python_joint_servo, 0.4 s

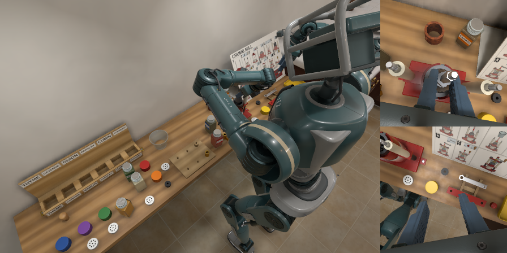R joints 90 91 -70 128 -79 90 7, 345 -344 276, 22 14 -97, 53 -85 0, 45. L joints 99 -10 -103 99 -117 86 113, 402 -126 178, 57 0 -82, 0 -100 0, 18. Torso joints 413. Base. Camera -94 574 905, 52 -39 -76, -64 -77 -4
right.servo_j([1.564, 1.587, -1.227, 2.240, -1.385, 1.575, 0.118])
right.gripper.move(0.045)
left.servo_j([1.725, -0.175, -1.806, 1.727, -2.034, 1.506, 1.974])
left.gripper.move(0.018)
torso.move(0.413)
base.move(0.000, 0.000, 0.000)

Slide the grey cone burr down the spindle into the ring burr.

left.servo_j([1.662, -0.194, -1.875, 1.703, -2.099, 1.469, 2.009])
left.gripper.move(0.011)
